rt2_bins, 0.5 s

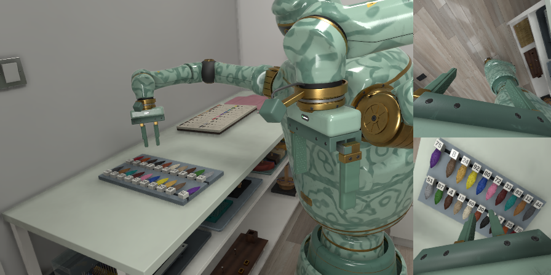R 555 -345 125, 2 18 -98, 99 -13 0, 29. L 336 333 251, -4 0 -100, 1 -100 0, 110. Base. Camera 589 714 490, -20 -92 -33, -96 24 -10

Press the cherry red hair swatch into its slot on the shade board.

0 173 48 103 141 125 4 188 128 128 128 128 128 128 0 128 128 128
